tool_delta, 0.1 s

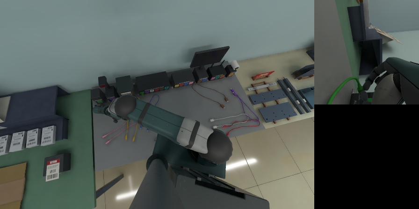R -444 864 321, -38 68 63, -92 -34 -19, 1, tips 19 33 108, 20 52 110, 7 45 62. Base. Head 15 69. Camera 903, 0 93 36, 100 0 0

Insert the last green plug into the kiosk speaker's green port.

R499500501506503493499t500506495i501490493m500500501 B500500500 E499500
